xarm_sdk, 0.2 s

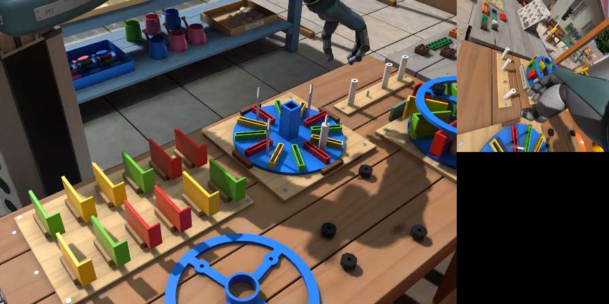R 638 354 151, 0 0 -100, 87 50 0, 30, tips 15 24 124, 21 69 126, 4 69 125. Base. Camera 979 -599 680, -43 64 -64, 83 56 0
arm.set_servo_cartesian([637.6, 354.2, 151.3, 179.9, -0.3, 119.8])
arm.set_gripper_position(267)
arm.move_thumb(15.4, 24.0, 124.2)
arm.move_index(21.1, 69.1, 125.6)
arm.move_middle(4.2, 69.4, 125.1)
base.move(0.0, 0.0, 0.0)

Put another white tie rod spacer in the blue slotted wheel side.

arm.set_servo_cartesian([638.3, 354.2, 150.7, 179.9, -0.3, 119.8])
arm.set_gripper_position(270)
arm.move_thumb(15.3, 24.1, 124.2)
arm.move_index(20.9, 69.8, 125.4)
arm.move_middle(4.3, 70.0, 125.1)
base.move(-11.9, -0.3, 3.4)
